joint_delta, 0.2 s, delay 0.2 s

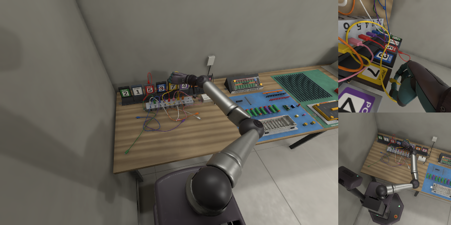R joints 56 101 97 77 -48 32 -132, 755 -34 170, 93 12 -36, -11 99 6, 1, tips 18 36 107, 18 58 109, 7 46 62, -10 43 55, -22 42 50. Torso joints 681. Base. Camera 16 138 759, 60 -12 -79, -19 -98 0

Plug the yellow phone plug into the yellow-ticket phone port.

R511484463535483420555499t503519488i504481487m500500500r500500500l500500501 B500500500
